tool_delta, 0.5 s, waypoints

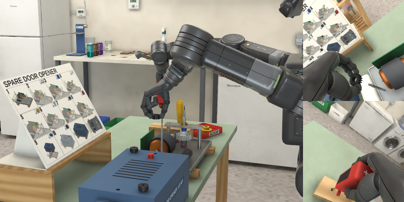R 47 400 1965, -5 100 4, 38 -2 92, 36, tips 14 21 124, 23 72 125, 6 72 125, -11 43 56, -22 42 50. L 16 396 1535, 0 100 0, 95 0 -30, 23, tips 15 -27 124, 24 -64 125, 6 -66 125, -10 -42 56, -22 -42 51. Base. Camera 630, 0 22 98, 100 0 0

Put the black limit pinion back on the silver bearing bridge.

R500500499500500500485t503528492i499486497m500485495r500499500l500500500 L701537520500501571485t503473490i497515495m500513495r500500500l500500500 B500500500
